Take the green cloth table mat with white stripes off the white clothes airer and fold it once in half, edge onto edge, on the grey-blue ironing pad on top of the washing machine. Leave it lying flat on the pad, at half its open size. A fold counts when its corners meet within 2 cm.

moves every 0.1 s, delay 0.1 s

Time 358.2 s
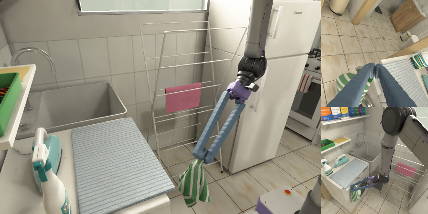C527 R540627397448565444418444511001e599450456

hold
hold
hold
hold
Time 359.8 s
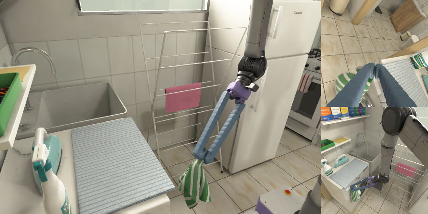C527 R540627397448565444418444511001e599450456

hold
hold
hold
hold
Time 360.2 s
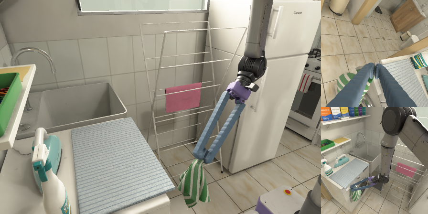C527 R540627397448565444418444511001e599450456

hold
hold
hold
hold
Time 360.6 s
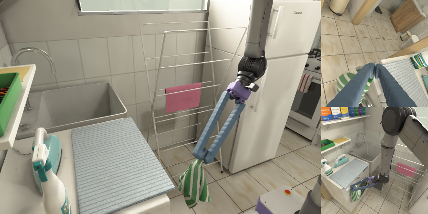C527 R540627397448565444418444511001e599450456

hold
hold
hold
hold
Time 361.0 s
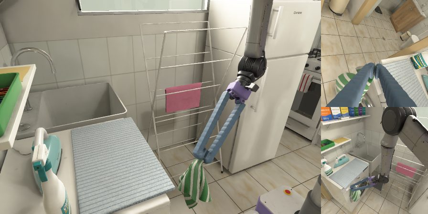C527 R540627397448565444418444511001e599450456

hold
hold
hold
hold
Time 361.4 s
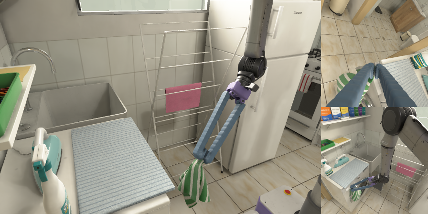C527 R540627397448565444418444511001e599450456

hold
hold
hold
hold
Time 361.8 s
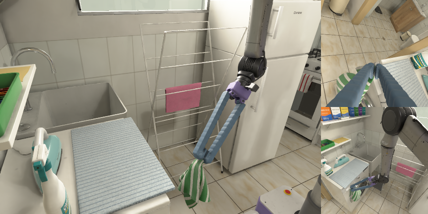C527 R540627397448565444418444511001e599450456

hold
hold
R490501499500500499500
R478504499500500498500
R468507499500500497500
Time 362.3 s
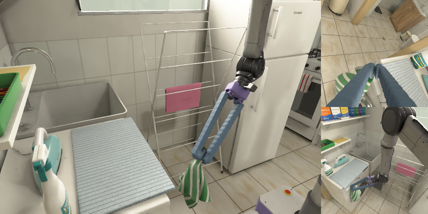C527 R537627396449565444417445511001e599450456

R464507499500500497500
R463507499500500497500
R463507499500501498500
R463507502500502497500
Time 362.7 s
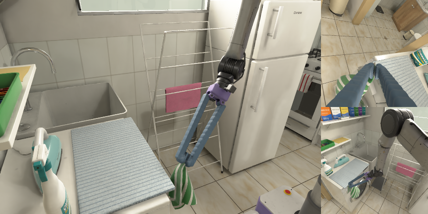C527 R522631396453567443414450511001e598454456

R464505504500502496500
R465504509498504493500
R466502514497507491500
R467500517497508490500
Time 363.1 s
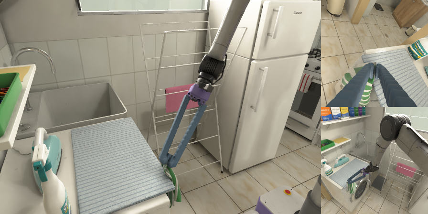C527 R507634399458570443410458515001e595460457

R468500518497508490500
R468500518496509490500
R468499518496509490500
R469499518496508490500
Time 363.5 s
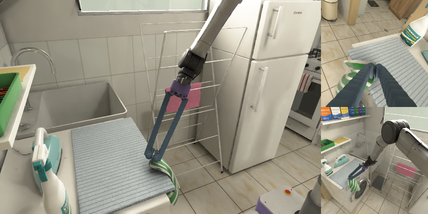C527 R493635407463574444407474527001e593466462

R468500518497508490500
R468501517496508490500
R467500516496509490500
R465500514497510492500
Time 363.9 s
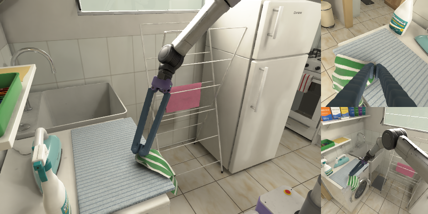C527 R480635415471577443407492537001e590478467

R462500511498512496500
R461500506499514500500
R460499502500515503500
R460499499501515503500
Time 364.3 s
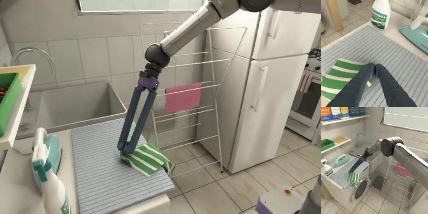C527 R464636419468578446414500552001e588493468

R460499499501515503500
R460500499501515503500
R460501499501515503500
R459500498501515503500
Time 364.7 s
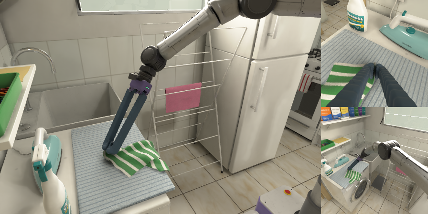C527 R447637420456578455427498568001e587498463

R460500498502515504500
R460500498502515504500
R461501498501515503500
R464500498501513503500
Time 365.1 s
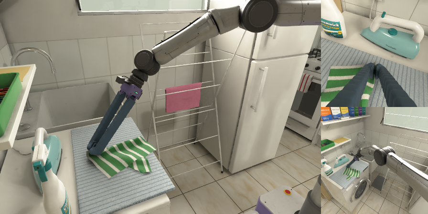C527 R431637420446578467442495581001e586509455

R471500498501510504500
R482499497500506504500
R491499498
R497499500500501501500
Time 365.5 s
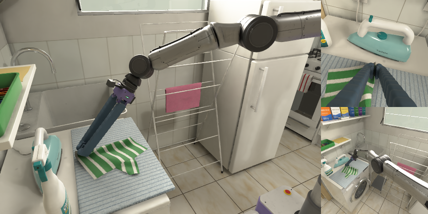C527 R421638419441576474452493588001e587525450

hold
hold
R500498500500500500528
hold
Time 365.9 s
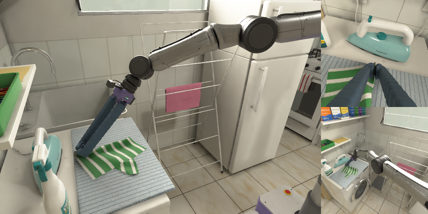C527 R421638419440576474453492588001e587525450

hold
hold
hold
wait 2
R501491500
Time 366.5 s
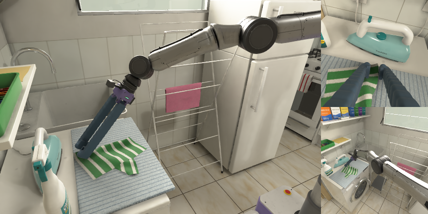C527 R421638419440576474453493588030e587526450

R501480500500500500518
R505471500501500499500
R513471500503500497540
R523471500507501493540
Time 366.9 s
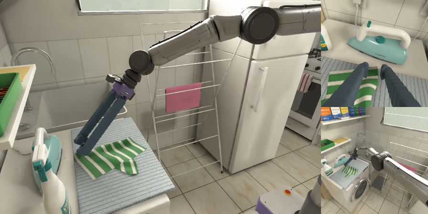C527 R421631419440576474453492588048e586515450

R533473501510502490540
R539474502512502488540
R541475502512502487540
R541475504513503486540
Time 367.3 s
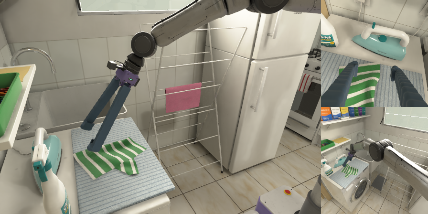C527 R433620420448584484453487587122e588490444

R540476503513503487540
R533479503511503489530
R525483503508502491500
R515491502505501494500
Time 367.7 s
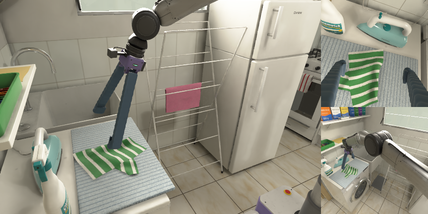C527 R449611421461592500454481587189e591478435

hold
R502499500
hold
hold
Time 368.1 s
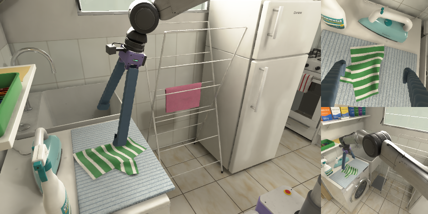C527 R453608421466594504454479586189e591478433

hold
R503507506499500499473
R506516514496501497460
R508524521494501497460
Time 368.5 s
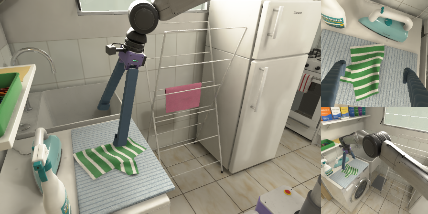C527 R453610422466594504453480586189e591479434

R509527524493501497460
R511529525492501496500
R510530524492500496500
R509529522493500496460
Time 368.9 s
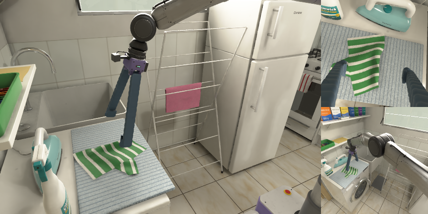C527 R457621432471596495454491588174e589484444

R508526518494501497460
R505525511497500499460
R503524505499500500460
R501518501500500500460
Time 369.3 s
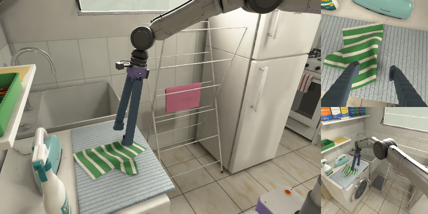C527 R460634440476596487454500589093e587494453

R500513500500500500466
R500507500
hold
hold
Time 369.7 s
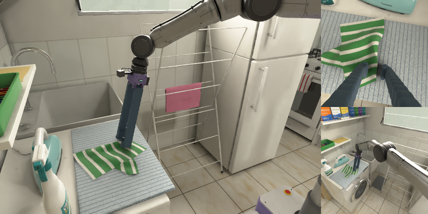C527 R460640440476596487454501589044e587499454

hold
R501499497501500500478
R503500494501500500460
R503500493500500501471
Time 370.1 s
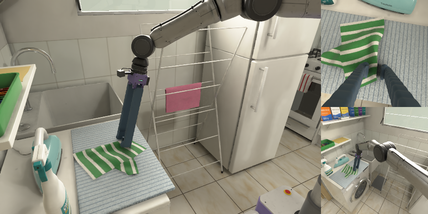C527 R460640440476596487454501589029e587499454

R503499494
R502500495500500500500
R502500497
hold
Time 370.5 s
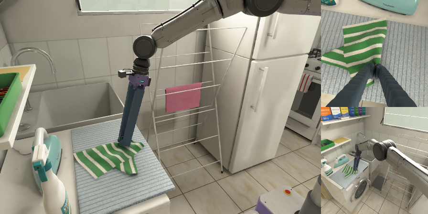C527 R461640438475596487454500589001e587496452

hold
R497497507501497500500
R494494514501493501500
R491494521501490503500
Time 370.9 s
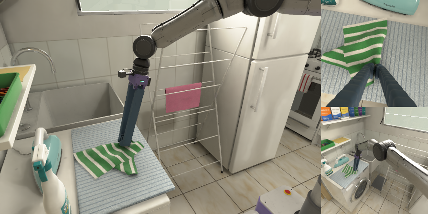C527 R461640438476596487453500588001e587497453

R489494526502488505500
R488495527503487505500
R488497526503487506500
R489499526503487506500
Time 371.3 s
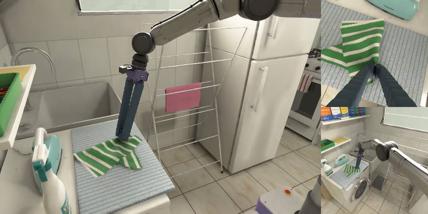C527 R457638449473595486439495579001e587500460

R490497525503488506500
R492500521503492504500
R493502515502496502500
R496501508
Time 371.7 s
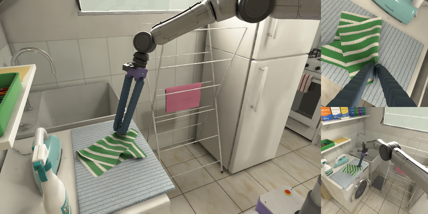C527 R453638458469594484428487568001e587503467

hold
hold
hold
R500498500500500500518
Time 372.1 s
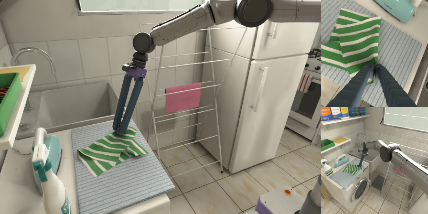C527 R451639461468594485426486566001e587506468

hold
hold
hold
R500499500500500500516
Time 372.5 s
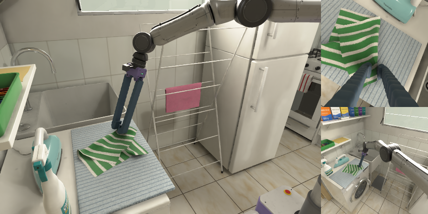C527 R451639462468594485426486566020e587506468

R499499501
R498499502
hold
R500498500
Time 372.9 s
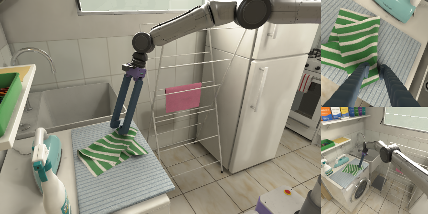C527 R451639462469594485426486566036e587508468

hold
hold
R500488499
R500477497500500500526
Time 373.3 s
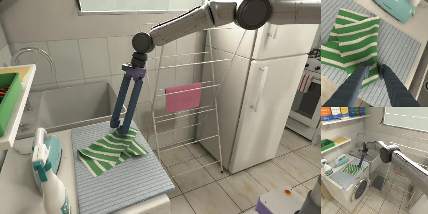C527 R451639462469594485426486566036e587508468

R501469488501501500500
R502470477502503500540
R500468466503505500540
R501467459503505500540
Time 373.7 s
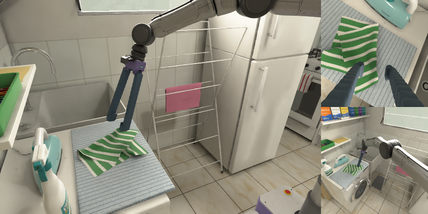C527 R450628458467594486428485568079e587495465

R500467458503505500540
R500467459503506499540
R500468460503506499540
R500472462503505500536
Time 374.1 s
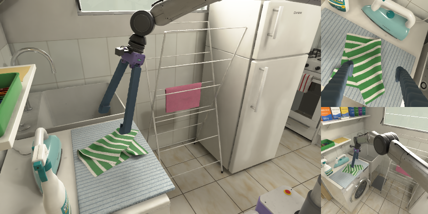C527 R450615440466594493434482573154e589483451

R500478471502503500500
R500484481501502500500
R500492491
R500497497
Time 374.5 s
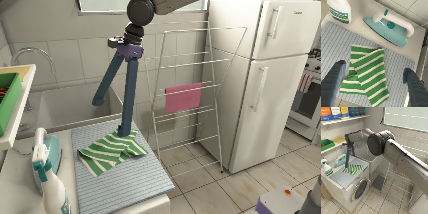C527 R450606428466594498438479575190e590479440

R501498499500500500500
hold
hold
R501501500501497500500
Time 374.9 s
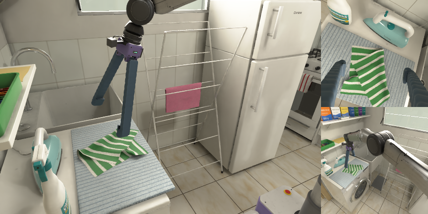C527 R450605427466594498438479576190e590479440

R502504499503493499495
R503507498506488498500
R503508497508484498495
R505510496509480498500
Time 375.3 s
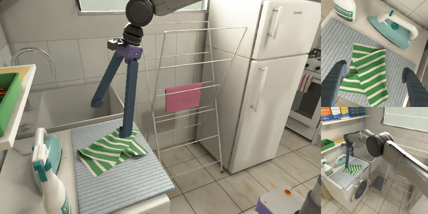C527 R451607427468595499431477568185e590482439

R505512496510478497494
R505512496510477497500
R506514496511477497495
R506512497511477497500
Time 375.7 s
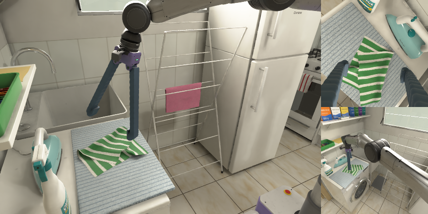C527 R453612425471596503412473539174e588492436

R506513496511477497495
R504514496511477497500
R505512496511477497496
R505512496511477497500
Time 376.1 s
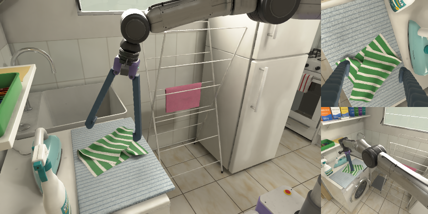C527 R455618424474596509404474502164e588501432

R505513496511477497494
R506513496511477497500
R506512496510477498495
R505512496510477497500
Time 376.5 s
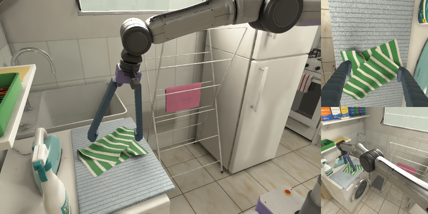C527 R457624422474596515408481465154e589505427

R505511497511477497496
R504513497511478497500
R504509497510480498500
R504509498507484498500
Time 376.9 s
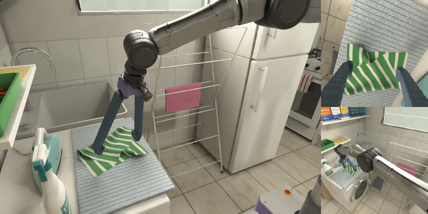C527 R459630421472594521426493434145e590502422

R502511497505488498500
R502518498503494499500
R502521499501498500497
R501517499
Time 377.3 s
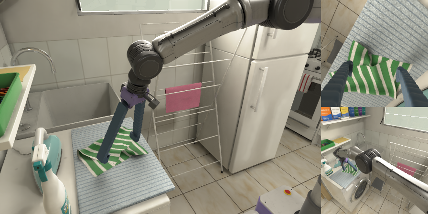C527 R460636420471593523439500421145e590503420

R500511500
R500506500
hold
hold
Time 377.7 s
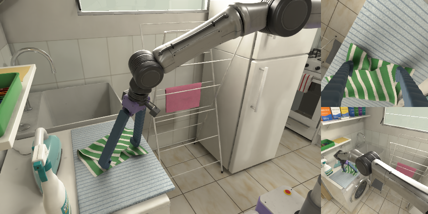C527 R460641420470593523439500421142e590506420

hold
R498501497500501500515
R496502494500501500530
R495503493
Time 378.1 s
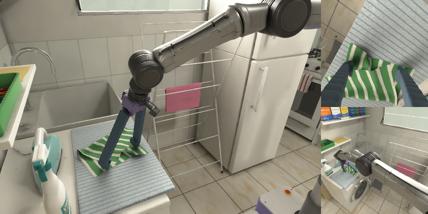C527 R460641420471593523439500421142e590509420

R495501494
R497500496
hold
R500500499
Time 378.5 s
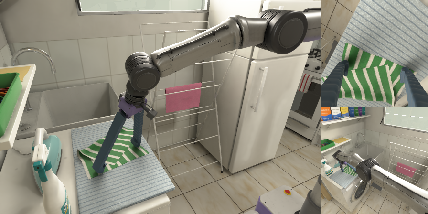C527 R458642417471593523439500421172e591519419

hold
hold
R500490501
R500480502500499500500
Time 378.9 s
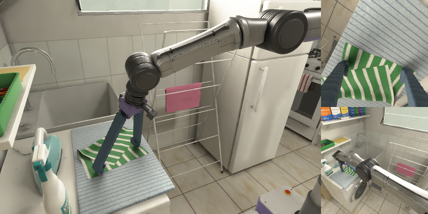C527 R458642417471593523439500421172e591519419

R500473508500494499500
R501474516499487498500
R502473524498481497500
R503470529498478497500
